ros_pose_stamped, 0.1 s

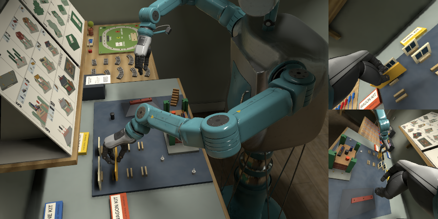R 470 -216 214, 3 5 -100, 50 86 5, 14, tips 16 27 124, 15 67 125, 6 43 74. L 609 156 84, 8 0 -100, -100 -1 -8, 1, tips 15 -38 124, 21 -53 126, 4 -54 125. Base. Camera 562 1007 915, -12 -80 -60, -99 15 -1
right_pose: {position: {x: 0.4703, y: -0.2164, z: 0.2138}, orientation: {x: 0.259, y: 0.965, z: 0.026, w: 0.007}}
right_gripper: {position: 0.0137}
right_thumb: {thumb_x: 0.0158, thumb_y: 0.0266, thumb_z: 0.1238}
right_index: {index_x: 0.0148, index_y: 0.0673, index_z: 0.1254}
right_middle: {middle_x: 0.0062, middle_y: 0.0433, middle_z: 0.0739}
left_pose: {position: {x: 0.6087, y: 0.1556, z: 0.0840}, orientation: {x: -0.709, y: 0.704, z: -0.031, w: 0.028}}
left_gripper: {position: 0.0008}
left_thumb: {thumb_x: 0.0149, thumb_y: -0.0378, thumb_z: 0.1238}
left_index: {index_x: 0.0212, index_y: -0.0527, index_z: 0.1259}
left_middle: {middle_x: 0.0042, middle_y: -0.0544, middle_z: 0.1248}
base: {forward: 0.0000, left: 0.0000, turn_left: 0.000}

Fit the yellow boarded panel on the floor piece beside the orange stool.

right_pose: {position: {x: 0.4699, y: -0.2168, z: 0.2137}, orientation: {x: 0.259, y: 0.965, z: 0.026, w: 0.006}}
right_gripper: {position: 0.0138}
right_thumb: {thumb_x: 0.0156, thumb_y: 0.0261, thumb_z: 0.1238}
right_index: {index_x: 0.0147, index_y: 0.0669, index_z: 0.1253}
right_middle: {middle_x: 0.0061, middle_y: 0.0435, middle_z: 0.0742}
left_pose: {position: {x: 0.5776, y: 0.1297, z: 0.1110}, orientation: {x: -0.709, y: 0.704, z: -0.030, w: 0.028}}
left_gripper: {position: 0.0000}
left_thumb: {thumb_x: 0.0171, thumb_y: -0.0531, thumb_z: 0.1180}
left_index: {index_x: 0.0205, index_y: -0.0442, index_z: 0.1217}
left_middle: {middle_x: 0.0044, middle_y: -0.0507, middle_z: 0.1231}
